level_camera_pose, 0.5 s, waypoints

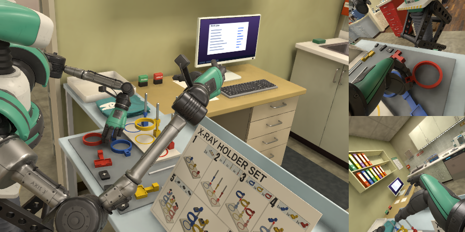R 84 323 924, -32 16 93, 89 -28 36, 96, tips 15 -12 123, 21 106 124, 4 106 125, -13 107 122, -28 104 102. L -222 763 1258, -24 97 2, 10 1 100, 14, tips 15 -32 124, 25 -60 126, 7 -61 125, -9 -40 58, -21 -40 53. Base. Camera 1614, 3 45 89, 100 -8 0
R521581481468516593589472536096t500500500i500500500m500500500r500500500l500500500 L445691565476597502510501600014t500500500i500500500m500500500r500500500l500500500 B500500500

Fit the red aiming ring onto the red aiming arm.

L451669564475597499497500600000t502484495i498509497m500506498r499497498l500499498
